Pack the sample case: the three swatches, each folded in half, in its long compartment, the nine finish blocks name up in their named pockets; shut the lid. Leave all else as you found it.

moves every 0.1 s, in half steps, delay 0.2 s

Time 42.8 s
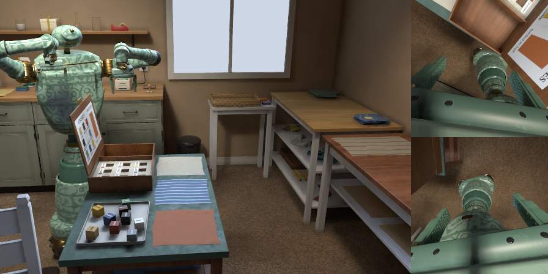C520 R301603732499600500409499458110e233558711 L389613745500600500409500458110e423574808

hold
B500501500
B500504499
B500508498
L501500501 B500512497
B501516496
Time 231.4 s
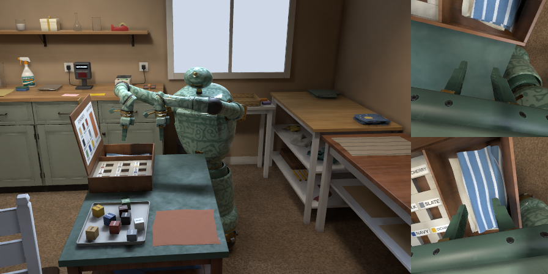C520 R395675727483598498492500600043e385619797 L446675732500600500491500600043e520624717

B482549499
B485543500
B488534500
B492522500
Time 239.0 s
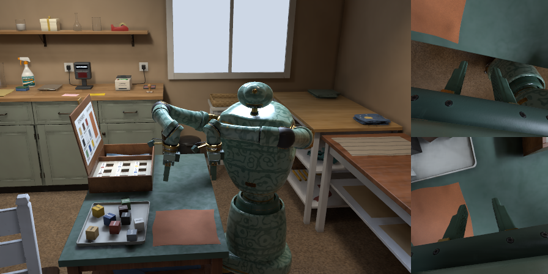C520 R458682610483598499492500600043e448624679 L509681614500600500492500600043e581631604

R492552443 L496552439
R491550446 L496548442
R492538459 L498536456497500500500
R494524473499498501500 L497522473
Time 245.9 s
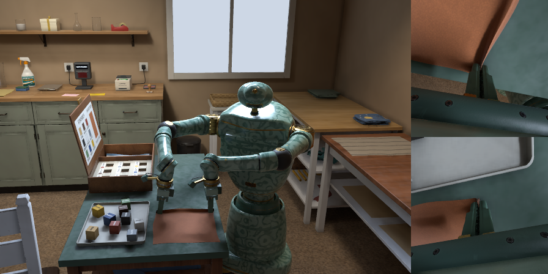C520 R453710593483599498491501600003e455641665 L506709597500600500490500599003e579650603

hold
hold
hold
hold
hold
hold
L500500500
hold
L500502500
hold
R500502503
hold
R500504503
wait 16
R498488504 L500486503
R500472506 L498468504
R501452507 L500450506500502500500
R504440507 L501438507
R505434509 L501434507
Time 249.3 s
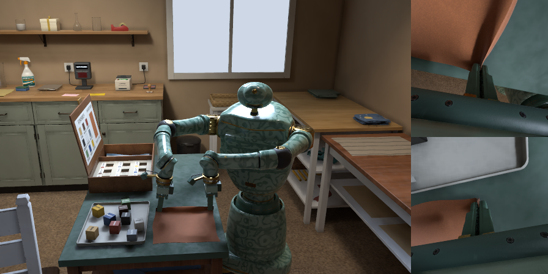C520 R453705594483599498491500600003e455638666 L506703598500600500491500600003e579647603

R502434509 L500436508
R501434510497500500500 L499436511497500497500
R501436510496500498500 L499436511494500497500
R501436510494500497500 L499436514493500498500
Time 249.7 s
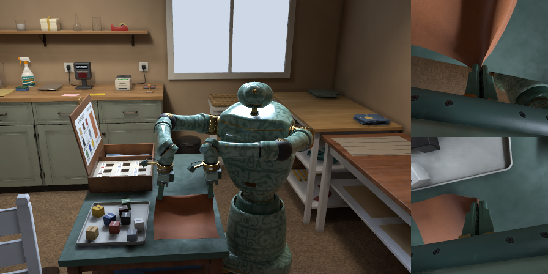C520 R453691595483598497491501600003e454630669 L506689599500600499491501600003e578638604

R501434510493500498500 L501436513493500501500
R502436514494500500500 L502438514494500500500
R502438514493500498500 L502436514493500498500
R501438513493500498500 L498436515493500498500
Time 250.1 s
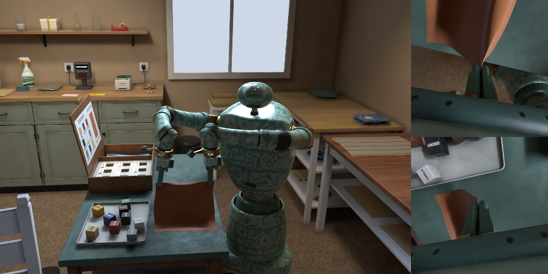C520 R454676597484598493491506599003e453623674 L506675602501600494491506599003e578628607

R499436514493500498500 L499436517492500500500
R502436514493500498500 L501438516492500500500
R502436514492498497500 L502436514492500500500
R501436516492498497500 L501436516492500500500
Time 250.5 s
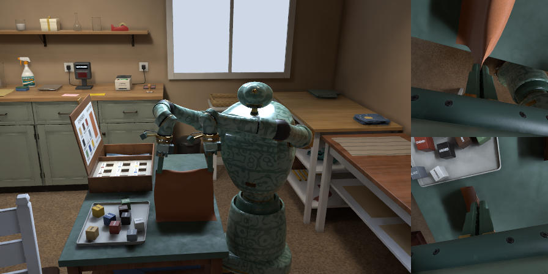C520 R454663600486598487491512599003e452617679 L506661605501599488491512599003e577619612

R502438517492500497500 L500436518490500498500
R502438517490500498500 L502438517490500498500
R502438517490500498500 L502440517492500500500
R502442517492500497500 L501442516492500500500
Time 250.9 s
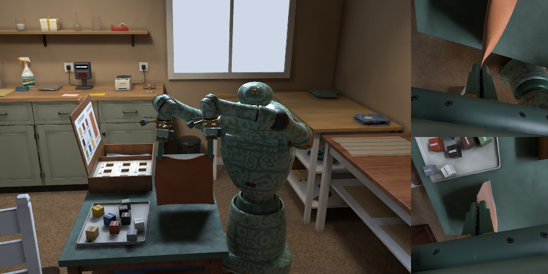C520 R454649603488597480490519598003e452611685 L506648608502598481491519598003e576610618

R501450516493500495500 L502448514492500500500
R501460513494500497500 L502460511494500500500
R501470510 L501472507496500498500
R501486504499500501500 L501486504
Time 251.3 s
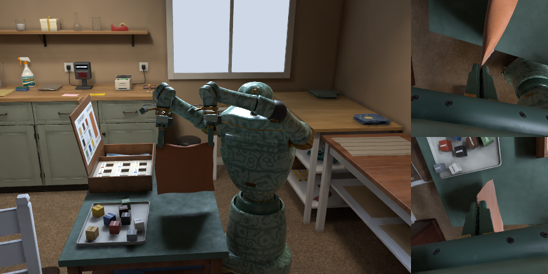C520 R454638606490596475491524597003e452608689 L506637611502597476491525597003e575604625

R501496501
L501498501
R501498501
hold
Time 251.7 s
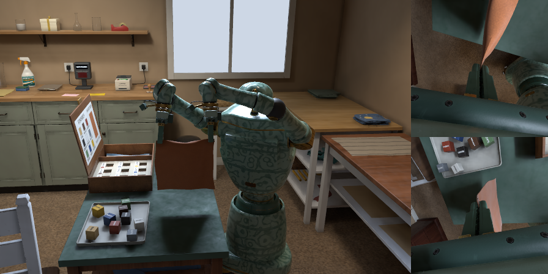C520 R454637607490596474491525596003e452607690 L506635612503597475491526596003e574603626

hold
hold
hold
hold
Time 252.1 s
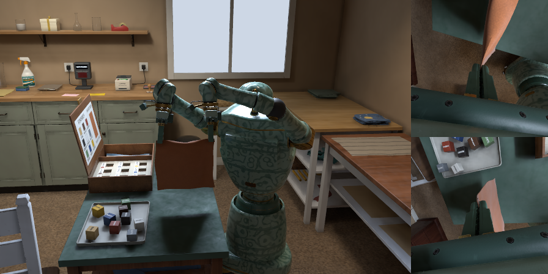C520 R454637607490596474491525596003e452607690 L506635612503597475491526596003e574603626

hold
hold
hold
hold
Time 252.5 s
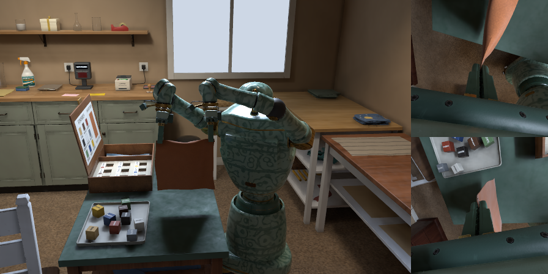C520 R454637607490596474491525596003e452607690 L506635612503597475491526596003e574603626

hold
hold
hold
hold
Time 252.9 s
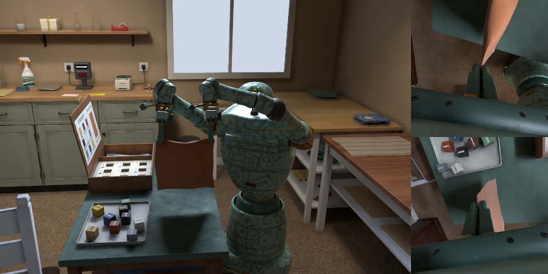C520 R454637607490596474491525596003e452607690 L506635612503597475491526596003e574603626

hold
hold
hold
hold
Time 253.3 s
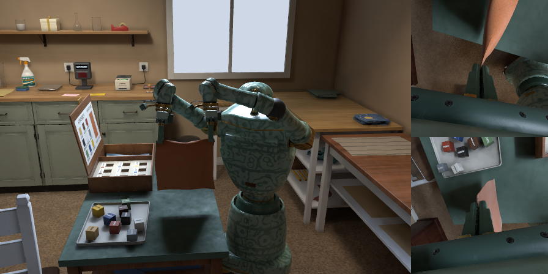C520 R454637607490596474491525596003e452607690 L506635612503597475491526596003e574603626

hold
hold
hold
B496498500
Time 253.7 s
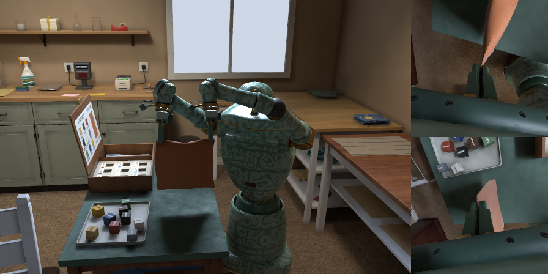C520 R454637607490596474491525596003e452607690 L506635612503597475491526596003e574603626

B488493500
B479488500
B470483501
B463479501
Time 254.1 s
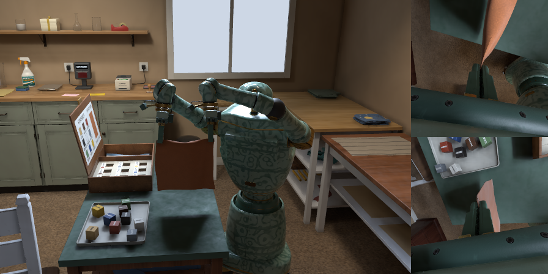C520 R454637610490596474491525596003e452607692 L506635615503597475491525596003e574603629

B457476500
R500498503499500499500 B453473500
B451472501
B452473501
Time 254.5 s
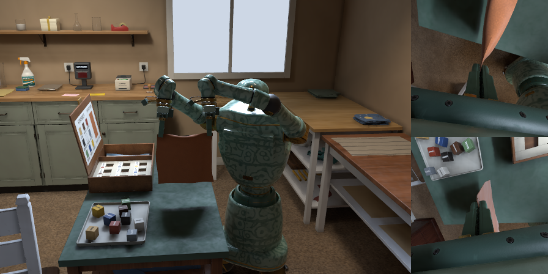C520 R452637633490596474491525596003e450607716 L504635638503597475491525596003e572603653

B455475500
B460477500
B465481500
B474486500
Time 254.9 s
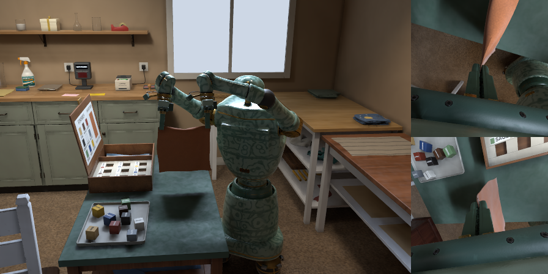C520 R450636656491596474491525596003e448607739 L503635661503597475491526596003e571603675

B484491500
B493495500
B496495500
B493490500
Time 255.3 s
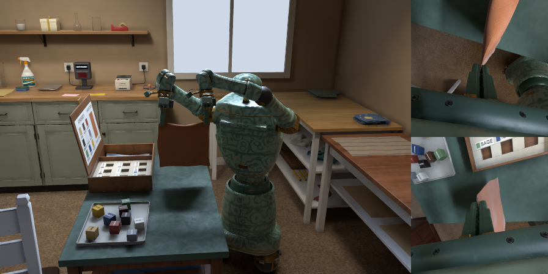C520 R449637665491596474491526596003e447607748 L502635670503597474491526596003e570603684

B488482500
B483475500
B479470501
B476465501
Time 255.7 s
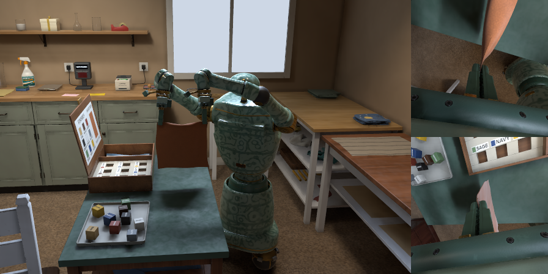C520 R445636672490596474491525596003e443607755 L498635677503597475491525596003e565603692

B474462500
B472460500
B472461500
B473462501
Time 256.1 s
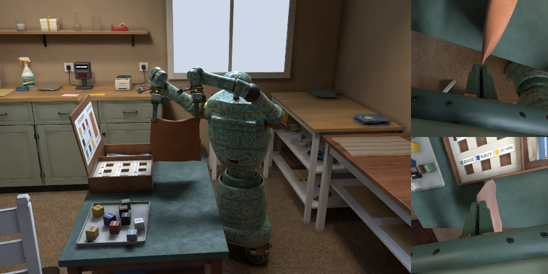C520 R435637689491596474491525596003e433607772 L487635694503597475491526596003e555603709

B476465501
B479469500
B482474500
B487481500
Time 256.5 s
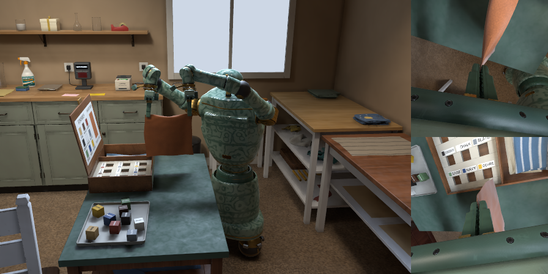C520 R426637705491596474490525596003e423607788 L478635710503597475491526596003e546603725

B492488500
B497495500
B502493500
B506485500
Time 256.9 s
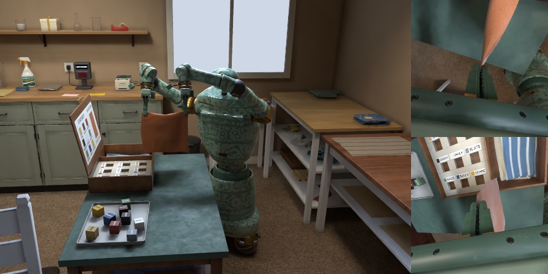C520 R422637711491596474490526596003e419607794 L475635716503597475491526596003e543603731

B509476500
B512467500
B515461500
B516456500
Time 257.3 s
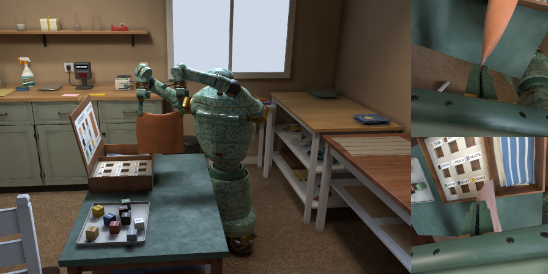C520 R411637712490596474490525596003e409607795 L464635717503597475491525596003e532603732

B517453500
B518452500
B517454499
B515457499
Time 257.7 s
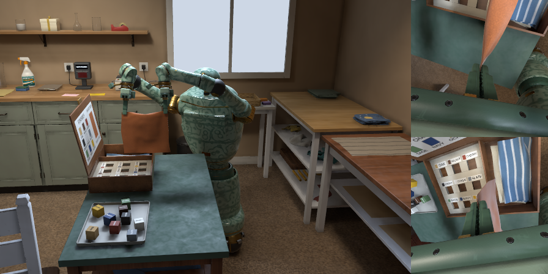C520 R390637713491596474490525596003e388607796 L443635719503597475491526596003e511603733

B513463500
B511470500
B507480500
B504490500
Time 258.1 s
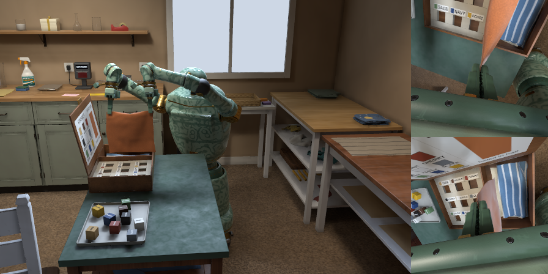C520 R372637715491596474491525596003e370607798 L425635720503597475491526596003e493603735

hold
hold
hold
hold
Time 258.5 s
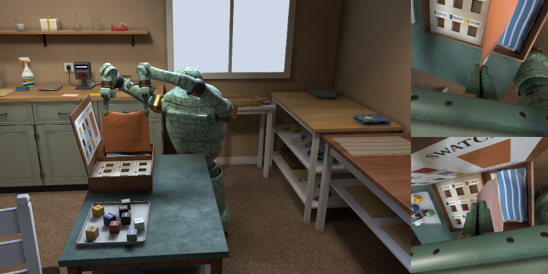C520 R370637715491596474491525596003e367607798 L423635720503597475491526596003e490603735

hold
hold
hold
hold
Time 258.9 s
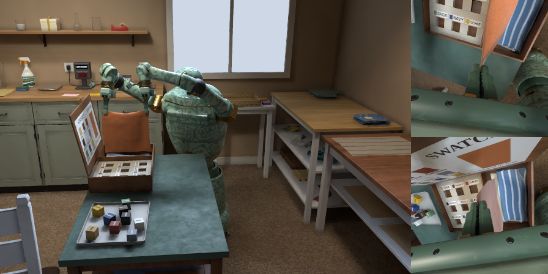C520 R370637715491596474491525596003e368607798 L423635720503597475491525596003e490603735

hold
hold
hold
hold
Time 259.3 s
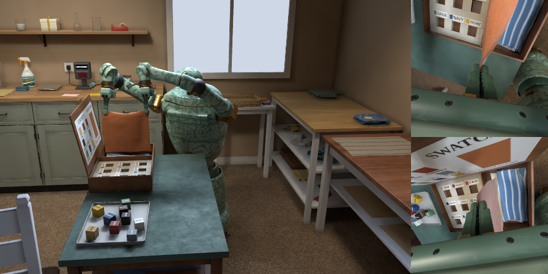C520 R370637715491596474491525596003e368607798 L423635720503597475491525596003e490603735

hold
hold
hold
hold
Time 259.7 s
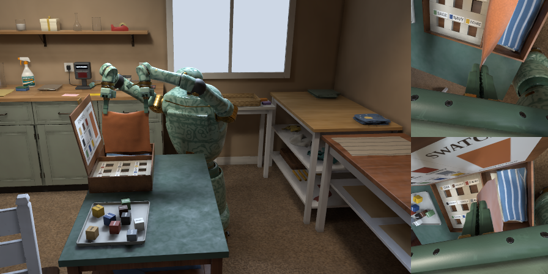C520 R370637715491596474491525596003e368607798 L423635720503597475491526596003e490603735

hold
hold
hold
R491498514 L491498514
R483498529 L482500527
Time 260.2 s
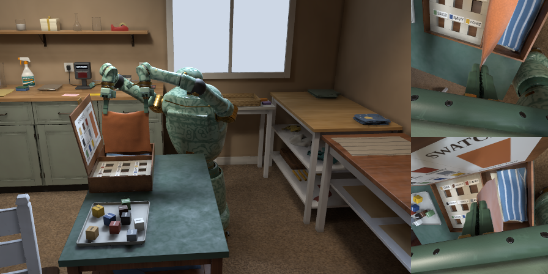C520 R370637715491596474491525596003e368607798 L423635720503597475491526596003e490603735

R481502544 L481504544
R487510555503500500500 L487510555501500501500
R494522556 L493522558504500502500
R496536555506500500500 L496536555506500500500
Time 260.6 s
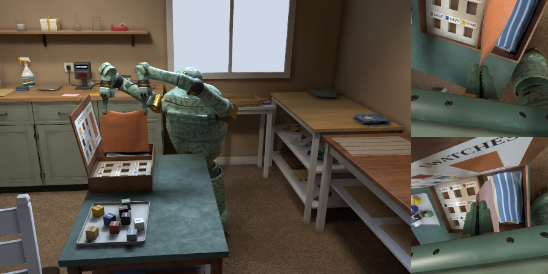C520 R367637721490596474491526596003e364608803 L420636726503597475491525596003e488603738

R495546548506500500500 L495546548506500500500
R495546539506502500500 L497546541504500502500
R499538528 L500536530
R500524518 L500524518503500500500
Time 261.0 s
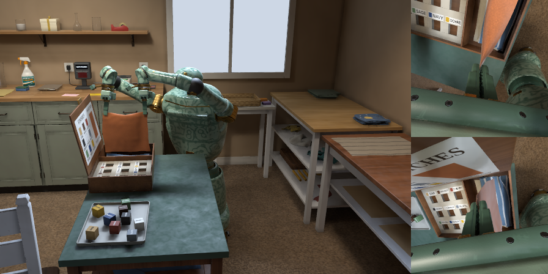C520 R365646733490597477491522597003e357614815 L418644738503598478491522597003e487604738

R501512510 L500514508
hold
hold
hold
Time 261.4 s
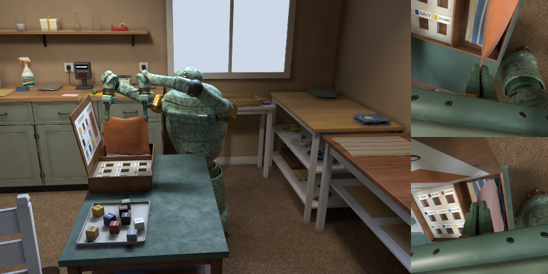C520 R365650736490597478491521597003e356616817 L418649741502598479490521597003e487605737

hold
hold
hold
hold
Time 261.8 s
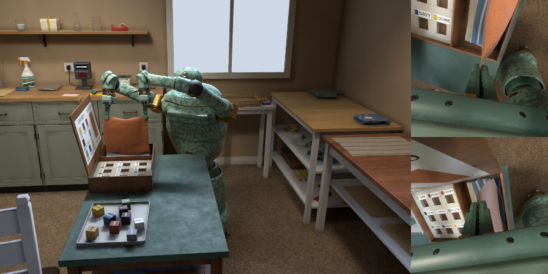C520 R365650736490597478491521597003e356616817 L418649741502598479491521597003e487605737

hold
hold
R502508493501498501500 L502508493
R502520482 L504518483
R504528469504500499500 L506528471504500502500
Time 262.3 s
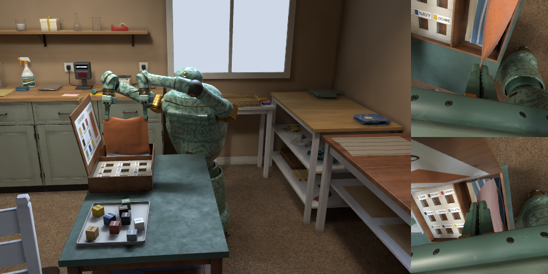C520 R365650736490597478491521597003e356616817 L418649741502598479491521597003e487605737

R505532463507500499500 L505534463507500502500
R505534461510500502500 L505536461510500502500
R506534462510500502500 L506534462510500502500e510538461
R505534463508500500500 L506534462510500502500
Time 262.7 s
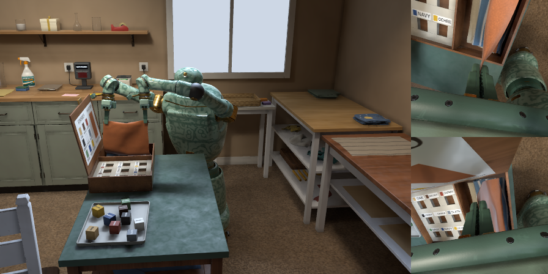C520 R366656730490598482490517598003e357616811 L418655736502598482490518598003e488609731

R505536463508500500500 L505536463508500500500
R505536463510500502500 L505538466508500500500
R505538466508500503500 L505538466510500502500
R505538466507500502500 L505538466510500502500
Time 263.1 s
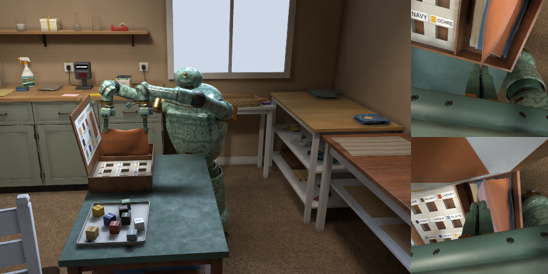C520 R367665721489599490490509599003e362618796 L419664726501600490490510599003e491619722

R503540465507500502500 L505540466508500500500
R503540465507500502500 L505540466507500502500
R504538469506500500500 L504540469506500500500
R503538473503500500500 L504538472503500500500
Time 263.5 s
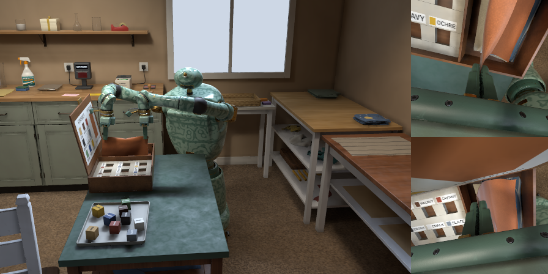C520 R367674713488599497490502599003e366622786 L420673718500600498490502600003e493627717

R502536479 L502534479
R502528485 L502528485
R503518489 L502520490
R502508496 L502510496
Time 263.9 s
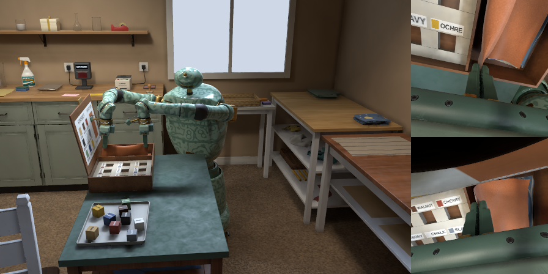C520 R368683707488599499490500600003e369626780 L421681713500600500490500600003e493633715

R500502500
hold
L501498501
L501500501
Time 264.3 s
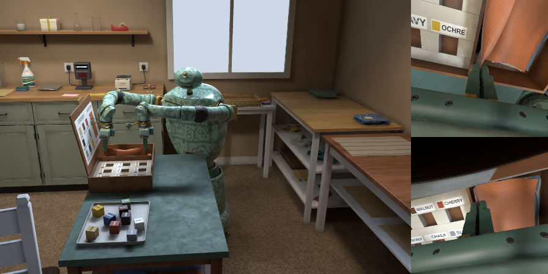C520 R368685706488599499490500600003e369627780 L421683711500600500490500600003e493634714

R500508503 L501510501
R500520508 L500520506
R499524523501500501500 L498522521501500499500
R497520538501500504500 L498520537
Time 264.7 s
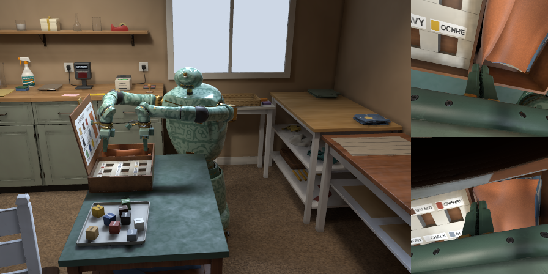C520 R368687707488599499490500600003e368628780 L421686712500600500490500600003e493635714

R495514548 L498514545
R496512549500500503500 L495512548
R496514549500500503500 L495514548
R495514548500502503500 L496514547
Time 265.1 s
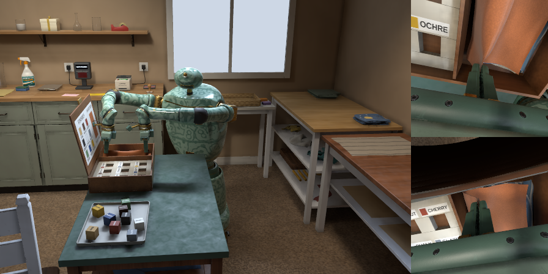C520 R367691716485599499490500599003e362629788 L420690721500600500490500600003e492636715

R496516547500502503500 L498516545
R498520545500500503500 L496520544
R498520540 L498522540
R497518535501500501500 L497520535
